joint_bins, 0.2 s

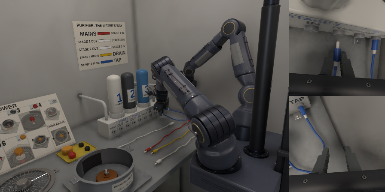R joints -19 23 -26 108 -44 37 43, 486 -324 143, 28 -29 -91, -33 -92 19, 31. L joints -28 71 8 64 -34 30 57, 596 -186 48, 35 -35 -87, 0 -93 37, 13. Torso joints 512. Base. Camera -203 792 528, 67 -69 -27, -73 -68 -6

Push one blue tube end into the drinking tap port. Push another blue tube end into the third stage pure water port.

128 128 128 128 128 128 128 73 131 132 131 119 129 133 123 0 128 128 128 128
